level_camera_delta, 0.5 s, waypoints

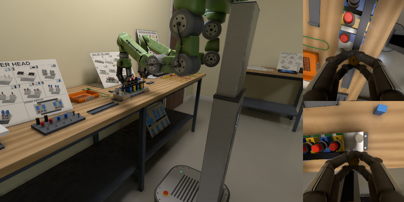R -47 273 1307, 0 100 0, 58 0 82, 0, tips 20 -3 146, 18 6 147, -18 3 145, -18 -3 146. L -168 273 1127, 0 100 0, 94 0 -33, 0, tips 20 3 145, 18 -3 146, -18 -4 146, -18 7 147. Base. Camera 397, 1 34 94, 100 -4 0

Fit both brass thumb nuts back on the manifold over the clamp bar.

R498505499t498510495i500483490m500486492r500516491 L499505499500500500501t498491495i500515492m500515492r500482491 B500500500
